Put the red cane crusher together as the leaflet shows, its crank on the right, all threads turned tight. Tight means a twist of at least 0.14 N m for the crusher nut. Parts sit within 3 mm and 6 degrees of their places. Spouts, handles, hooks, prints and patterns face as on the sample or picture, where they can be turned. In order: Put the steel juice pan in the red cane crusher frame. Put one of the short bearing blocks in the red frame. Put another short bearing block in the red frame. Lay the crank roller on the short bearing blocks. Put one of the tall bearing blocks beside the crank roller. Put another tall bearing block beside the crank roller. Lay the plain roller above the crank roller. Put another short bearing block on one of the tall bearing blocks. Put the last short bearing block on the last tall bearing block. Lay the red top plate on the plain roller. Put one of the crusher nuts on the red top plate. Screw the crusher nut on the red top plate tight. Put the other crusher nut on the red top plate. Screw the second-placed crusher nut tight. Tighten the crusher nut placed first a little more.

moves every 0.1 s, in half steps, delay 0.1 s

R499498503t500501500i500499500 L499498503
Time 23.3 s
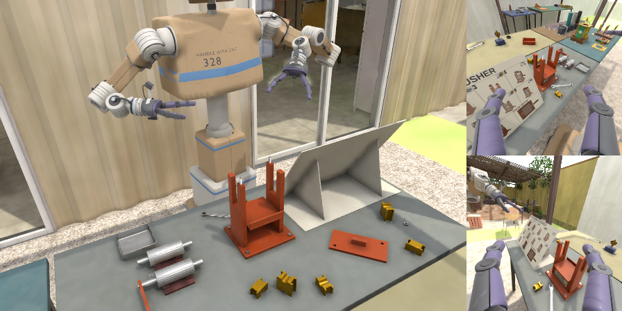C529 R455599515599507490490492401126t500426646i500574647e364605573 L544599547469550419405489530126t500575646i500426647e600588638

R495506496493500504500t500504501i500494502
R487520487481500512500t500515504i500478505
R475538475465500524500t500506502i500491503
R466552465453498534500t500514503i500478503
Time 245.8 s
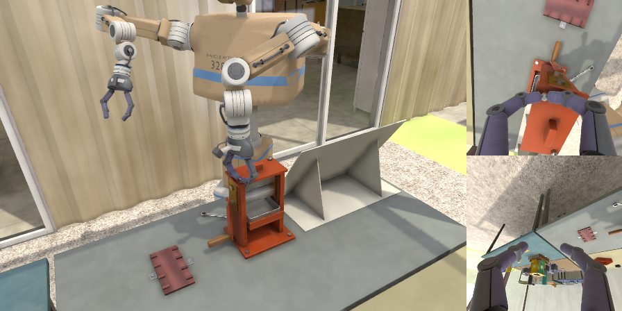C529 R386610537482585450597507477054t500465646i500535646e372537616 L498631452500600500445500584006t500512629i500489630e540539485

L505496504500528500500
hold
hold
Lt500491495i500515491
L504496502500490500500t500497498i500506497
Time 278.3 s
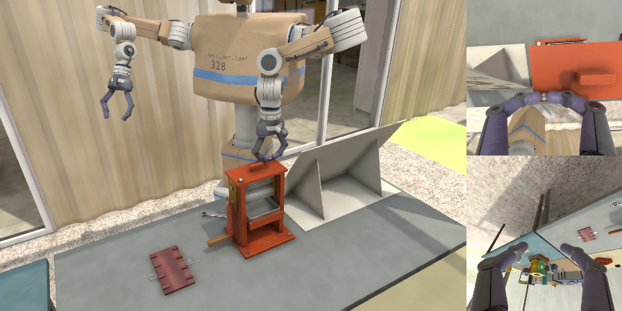C529 R387610537482585450597507477054t500465646i500535646e372537616 L521631481500600500410500456007t500512629i500488630e569536480

L501500502500544500500
L501500502500548500500
L501500502500530500500
hold
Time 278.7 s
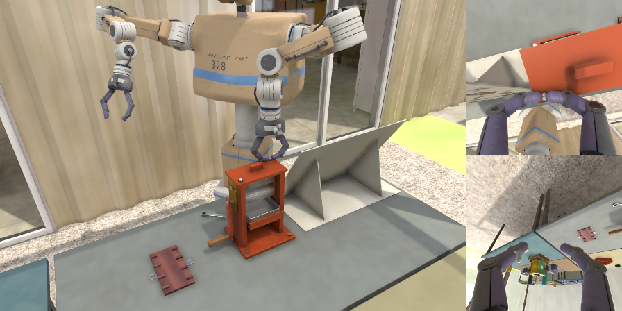C529 R387610537482585450597507477054t500465646i500535646e372537616 L521631481500600500402500479007t500512629i500488630e569536480

hold
L501498502501534502500
L501498502501568502500e495490503
L502500503500584500500
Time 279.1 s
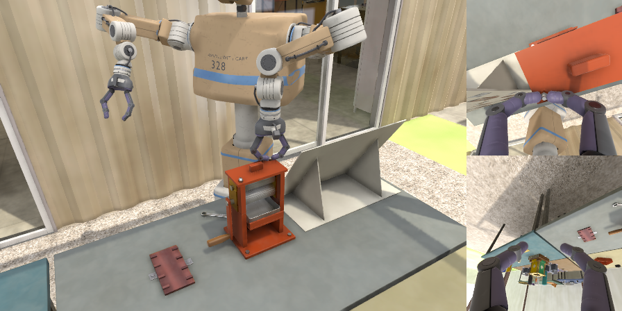C529 R387610537482585450597507477054t500465646i500535646e372537616 L521631481500600501400500496007t500512629i500488630e569535481

L502498503498580501500
L504498502500550500500
L504500502500520500500
hold
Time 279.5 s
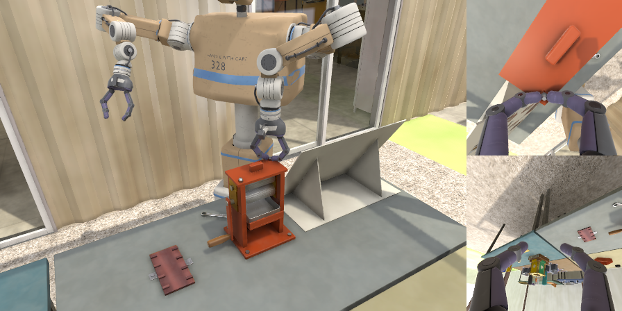C529 R386610537482585450597507477054t500465646i500535646e372537616 L521631481500600500408500540007t500512629i500488630e568534481

hold
L504500502500534500500
L504498502500568500500
L504498502500584500500
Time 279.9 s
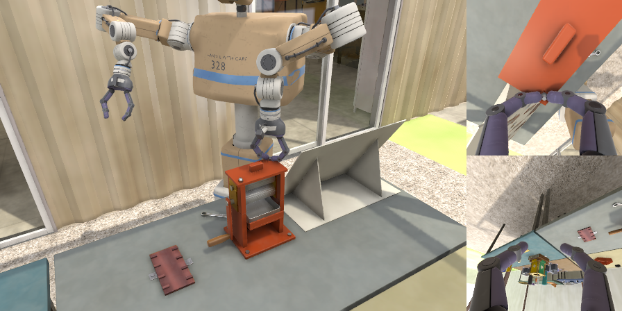C529 R386610537482585450597507477054t500465646i500535646e372537616 L521631481500600500416500554007t500512629i500488630e568533481

L504500502500580500500
L504500502500552500500
hold
hold
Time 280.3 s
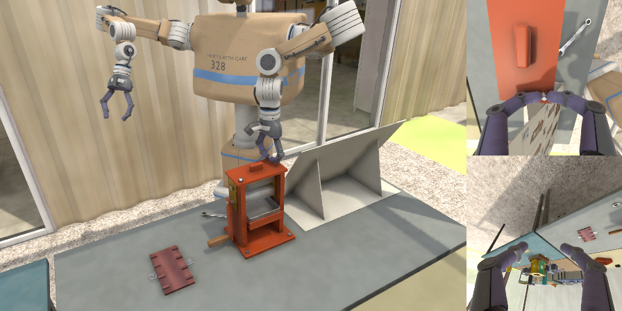C529 R386610537482585450597507477054t500465646i500535646e372537616 L521631481500600500448500585007t500512629i500488630e568532481

hold
L504498502501530502500e495492503
L504498502501556502500
L506500501500544500500
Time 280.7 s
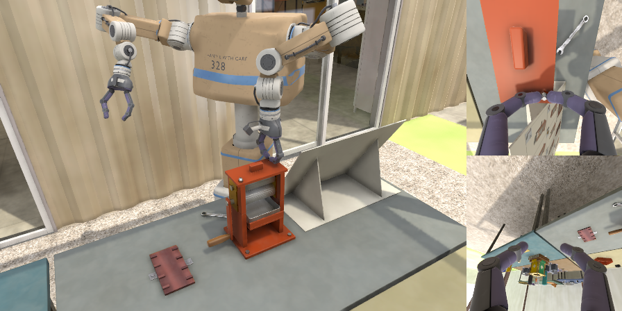C529 R386610537482585450597507477054t500465646i500535646e372537616 L521631481500600500460500592007t500512629i500488630e567531482

hold
hold
hold
L504498500500530500500
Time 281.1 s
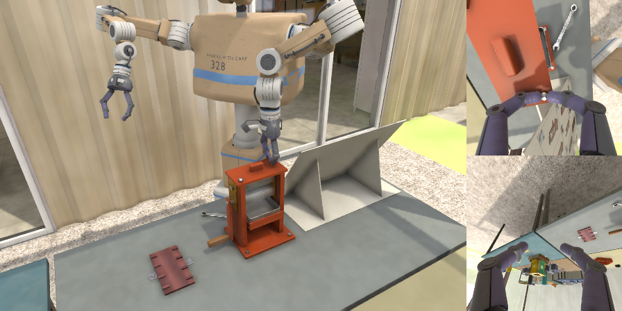C529 R386610537482585450597507477054t500465646i500535646e372537616 L521631481500600500473500596007t500512629i500488630e567531482

L504498500500554500500
L504500500500542500500
hold
hold
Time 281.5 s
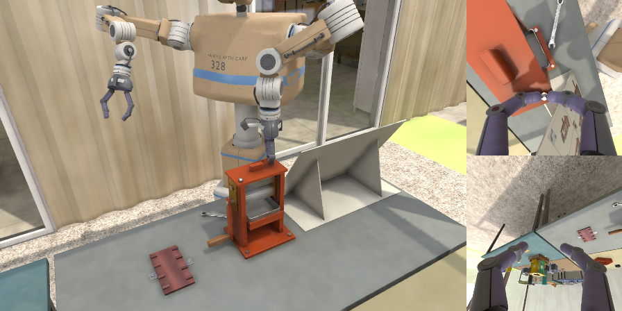C529 R386610537482585450597507477054t500465646i500535646e372537616 L521631481500600500498500600007t500512630i500488630e567530482

hold
L506498501t500490494i500516491
L506498501498492501500t500499500i500501500
L506498501500454500500t500502500i500498500
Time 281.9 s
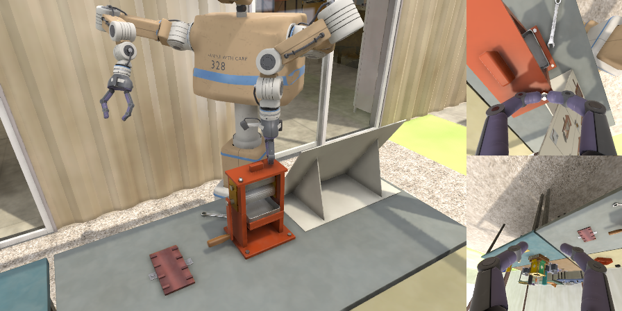C529 R386610537482585450597507477054t500465646i500535646e372537616 L521631481500600500498500600007t500512630i500488631e567530482

L506498501500410500500t500505500i500496500
L504498502500386500500i500496500
L501498502500380500500e502510496
L501498502500382500500
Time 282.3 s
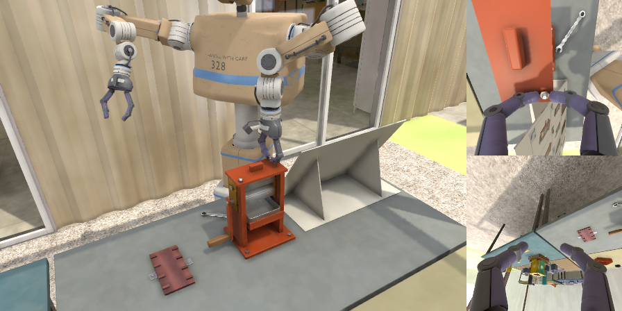C529 R387610537482585450597507477054t500465646i500535646e372537616 L522631481500600500440500580016t500517630i500485631e568533481

L503498501500380500500
L503498501500380500500
L503498501500380500500e501510497
L501500502500380500500
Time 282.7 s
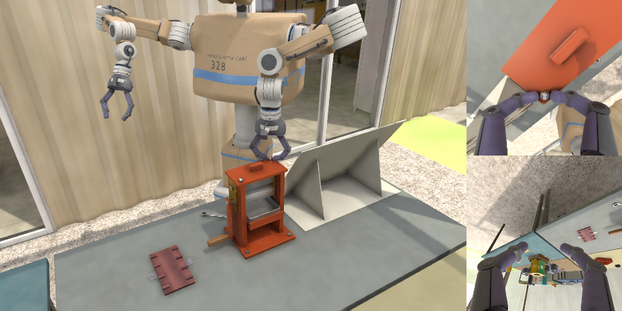C529 R387610537482585450597507477054t500465646i500535646e372537616 L522631481500600501400500506017t500517630i500484631e569535481

L501500502499390498500
L502500503499428498500
L502498503500470500500
Li500499500
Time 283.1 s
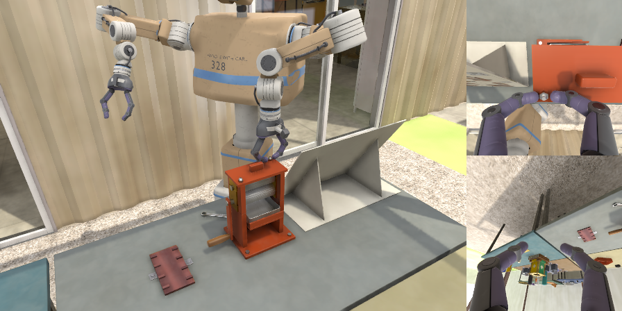C529 R387610537482585450597507477054t500465646i500535646e372537616 L521631481500600500416500446017t500517630i500484631e569537480

hold
Lt500494500i500505500
Lt500495500i500505500
Lt500496500i500505500
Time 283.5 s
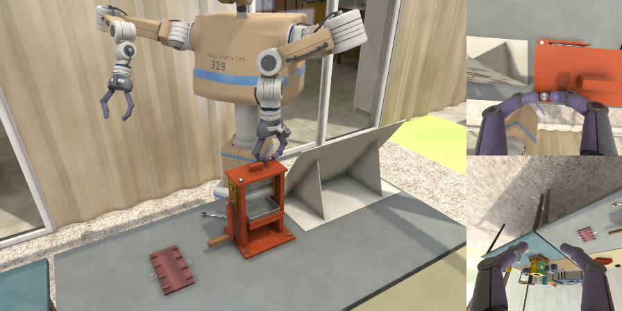C529 R387610537482585450597507477054t500465646i500535646e372537616 L521631481500600501416500445010t500514630i500487631e569537480

Lt500501500i500501500
Lt500494496i500511493
Lt500487491i500521485
Lt500482487i500527479
Lt500483488
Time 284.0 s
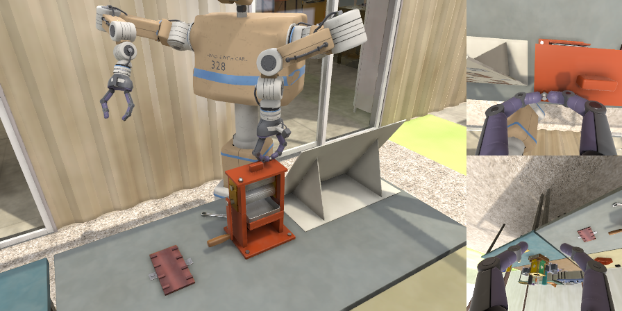C529 R387610537482585450597507477054t500465646i500535646e372537616 L521631481500600501416500445008t500512629i500488630e569537480

Lt500482488i500528479
hold
Lt500482487
L503498501500506500500i500528478
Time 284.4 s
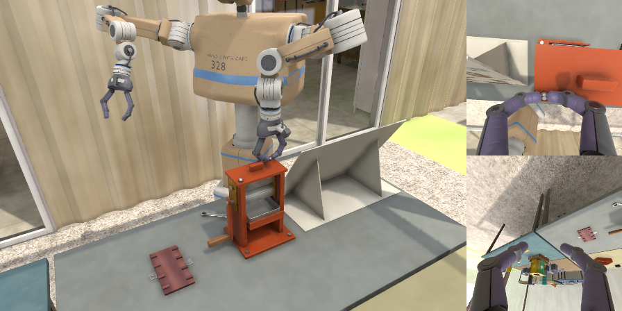C529 R387610537482585450597507477054t500465646i500535646e372537616 L521631481500600501416500445007t500512629i500488630e569537480

L503500501498530501500
L503500501498550501500
L503498501500542500500
hold
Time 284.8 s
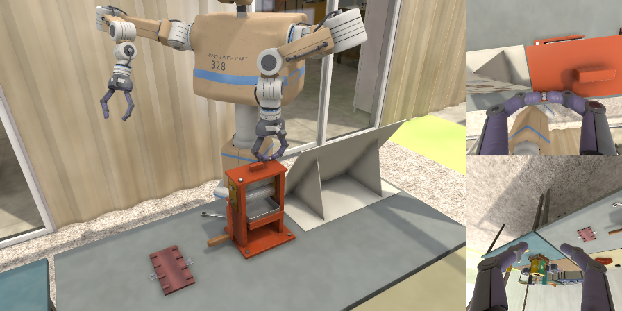C529 R386610537482585450597507477054t500465646i500535646e372537616 L521631481500600500406500467007t500512630i500488630e569536480

hold
hold
Lt500490494i500516490
Lt500500499i500501500
Lt500502500i500498500
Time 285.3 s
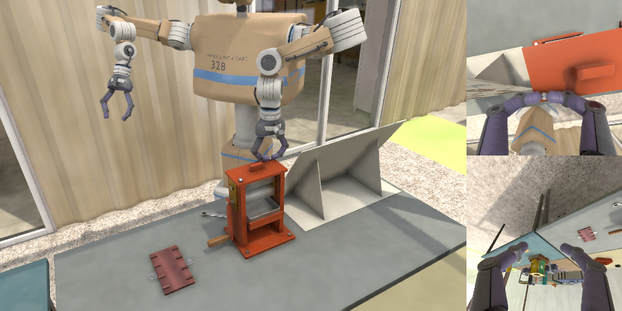C529 R386610537482585450597507477054t500465646i500535646e372537616 L521631481500600500405500468007t500512630i500488631e569536480

Lt500504500i500496500
Lt500506500i500494500
Li500494500
Li500497500
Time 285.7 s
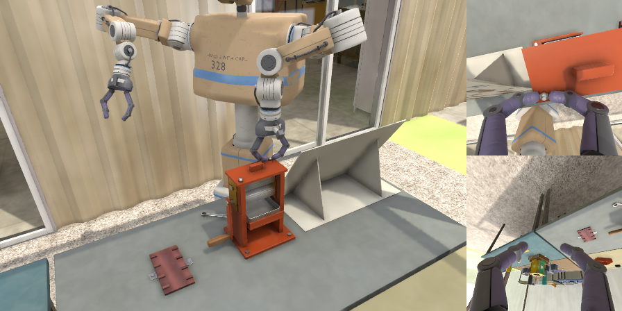C529 R387610537482585450597507477054t500465646i500535646e372537616 L521631481500600500405500469017t500518630i500484631e569536480

hold
L502496503
L502492503t500500501
L504484502
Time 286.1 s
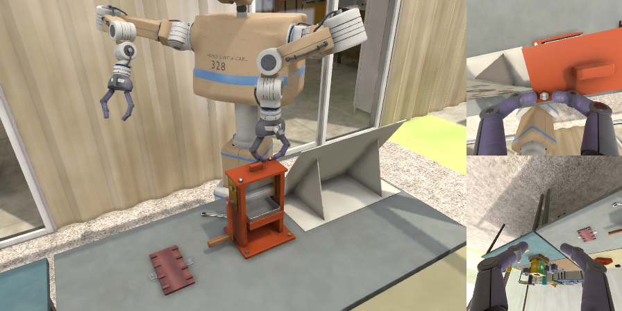C529 R387610537482585450597507477054t500465646i500535646e372537616 L521631481500600500405500469021t500519630i500481631e569536480

L504474502
L507456507t500511500i500489500e509470511
L511440517t500512501i500488500e517458515
L517426527
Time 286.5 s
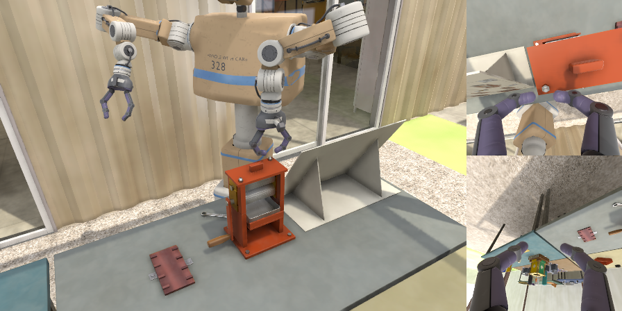C529 R387610537482585450597507477054t500465646i500535646e372537616 L522622482500600500405500469037t500528631i500474631e572530483

L521420534
L523428533t500501500e528454525
L519442526t500500499e520454528
L512464516e511466521
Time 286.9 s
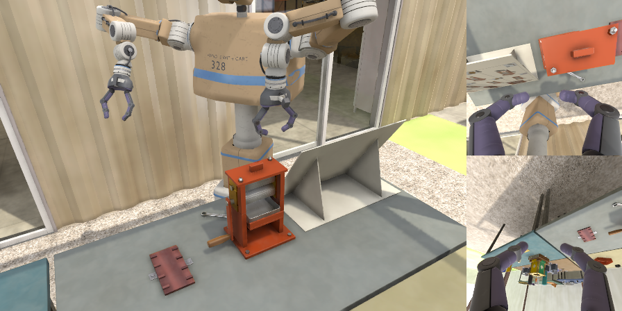C529 R387610537482585450597507477054t500465646i500535646e372537616 L526608489500600500405500469045t500531631i500470631e578520488

L507484507t500500499
L502494503
hold
hold
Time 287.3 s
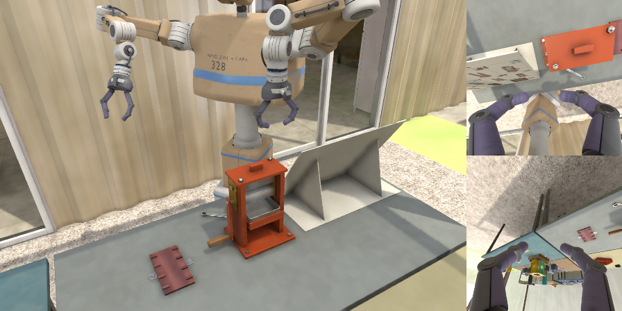C529 R386610537482585450597507477054t500465646i500535646e372537616 L527606489500600500405500469045t500531630i500470631e578518489

hold
hold
hold
hold
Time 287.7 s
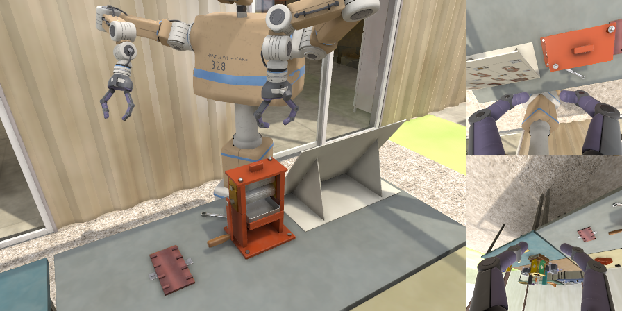C529 R387610537482585450597507477054t500465646i500535646e372537616 L527606489500600500405500469045t500531630i500470631e578518489

hold
hold
hold
hold
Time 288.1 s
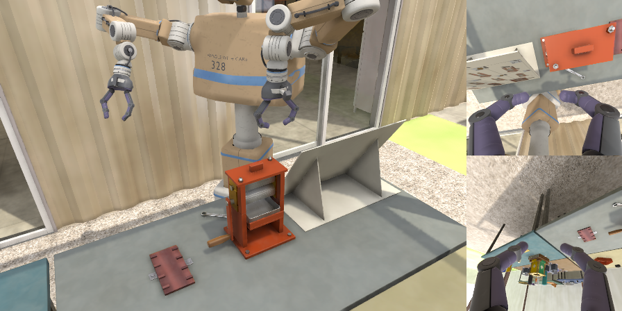C529 R387610537482585450597507477054t500465646i500535646e372537616 L527606489500600500405500469045t500531630i500470631e578518489

done
